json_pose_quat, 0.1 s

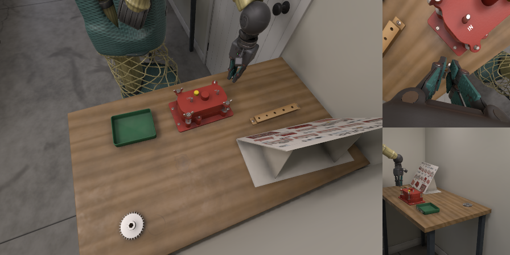R 548 -583 116, -1 0 -100, -79 61 1, 12. Base. Camera 371 -1129 672, 1 47 -88, 100 4 4
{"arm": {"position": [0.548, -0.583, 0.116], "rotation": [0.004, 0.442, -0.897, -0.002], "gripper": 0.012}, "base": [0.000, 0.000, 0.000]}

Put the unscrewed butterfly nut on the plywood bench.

{"arm": {"position": [0.565, -0.579, 0.072], "rotation": [0.002, 0.372, -0.928, -0.002], "gripper": 0.000}}
